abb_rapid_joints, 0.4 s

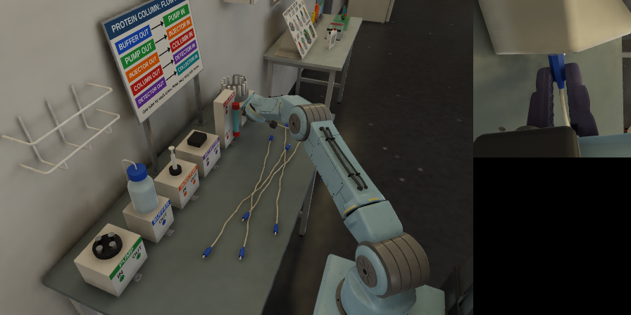R joints 50 69 9 51 -58 19 -20, 621 -622 47, 42 -63 -65, 1 -71 70, 12. Torso joints 527. Base. Camera 192 491 821, 31 -70 -64, -92 -39 -2
MoveAbsJ [49.6,69.2,9.3,50.7,-58.4,19.1,-19.8], vmax, fine, tool0;
g_MoveTo 11.7;
Set_torso [526.8];
Set_base [0.0,0.0,0.0];

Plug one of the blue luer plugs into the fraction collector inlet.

MoveAbsJ [49.0,71.6,11.6,45.5,-57.8,22.8,-24.0], vmax, fine, tool0;
g_MoveTo 0.0;
Set_base [0.0,-0.2,0.0];
